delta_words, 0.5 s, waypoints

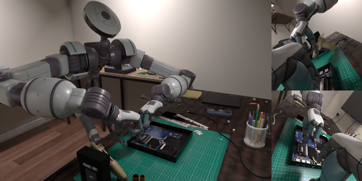R -30 438 695, 12 99 7, 81 -14 56, 30, tips 21 23 153, 22 93 154, 9 55 93. L 23 476 810, -19 88 -43, 35 47 81, 0, tips 29 -54 100, 26 -59 153, 8 -54 93. Base. Camera 1273, -1 31 95, 100 3 0

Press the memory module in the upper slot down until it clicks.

R up 1 away 1 tipaway 0 close 1t500500500i500500500m500500500 L left 3 down 5 near 4 tipaway 0t500499499i500499500m500500501 B500500500
